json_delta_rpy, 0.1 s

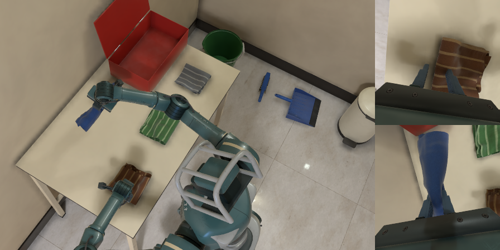R 645 -149 252, 32 -14 -94, -95 -3 -32, 20. L 404 78 29, 18 -13 -97, 0 -99 14, 43. Base. Camera -18 490 1758, 18 -44 -88, -86 -50 7

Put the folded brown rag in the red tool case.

{"right": {"grip": 0.10}, "left": {"position": {"x": -0.1, "y": -0.4, "z": -2.5}}}
